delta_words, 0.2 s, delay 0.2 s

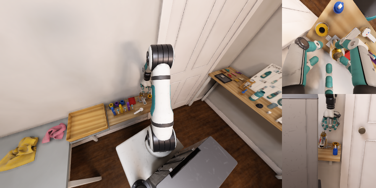R 55 735 654, 0 100 1, -99 0 -16, 57, tips 0 -37 146, 35 -11 146, 21 30 147, -21 29 146, -35 -11 147. Camera 900, 0 78 63, 100 0 0

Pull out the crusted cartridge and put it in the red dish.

R left 48 down 2 near 10 cw 12 close 1t500500500i500500500m500500500r501500499l500500500
